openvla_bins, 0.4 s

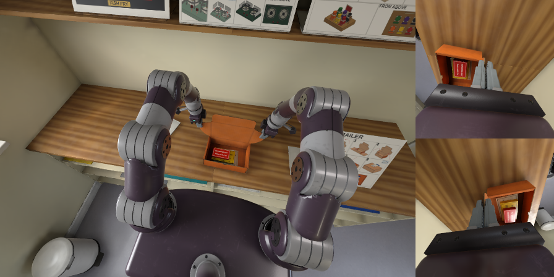R 290 -16 862, -10 43 90, -27 85 -44, 7. L -42 -78 901, 13 48 87, 16 -87 46, 6. Base. Head 12 58. Camera 907, 0 -53 -85

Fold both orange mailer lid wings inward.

123 138 122 128 153 176 21 128 139 121 128 104 80 12 128 128 128 128 128
